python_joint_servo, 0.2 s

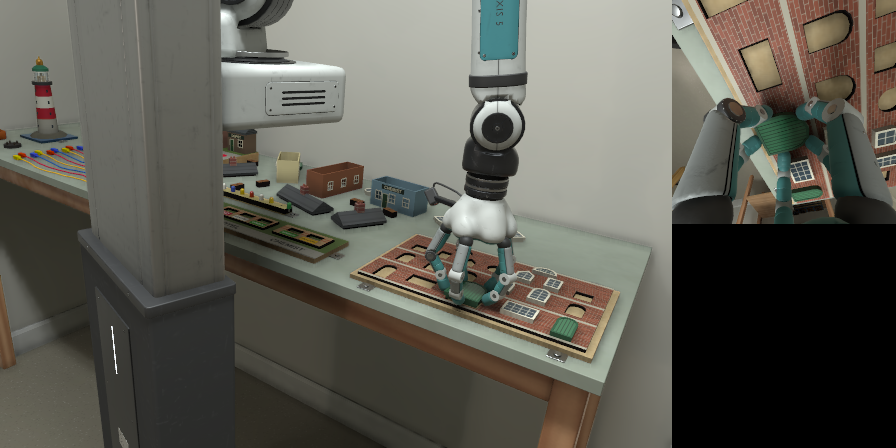R joints 51 43 129 2 8 3, 288 -283 881, 0 1 -100, 56 -83 0, 56, tips 0 -36 147, 35 -12 146, 21 30 147, -21 29 146, -36 -12 146. Torso joints 829. Base. Camera -349 -705 1244, 61 71 -35, 77 -63 6
arm.servo_j([0.896, 0.749, 2.253, 0.039, 0.143, 0.045])
arm.gripper.move(0.056)
arm.move_thumb(0.000, -0.036, 0.147)
arm.move_index(0.035, -0.012, 0.146)
arm.move_middle(0.021, 0.030, 0.147)
arm.move_ring(-0.021, 0.029, 0.146)
arm.move_little(-0.036, -0.012, 0.146)
torso.move(0.829)
base.move(0.000, 0.000, 0.000)

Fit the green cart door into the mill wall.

arm.servo_j([0.897, 0.756, 2.249, 0.039, 0.139, 0.043])
arm.gripper.move(0.058)
arm.move_index(0.036, -0.012, 0.146)
arm.move_middle(0.021, 0.031, 0.147)
arm.move_ring(-0.022, 0.029, 0.146)
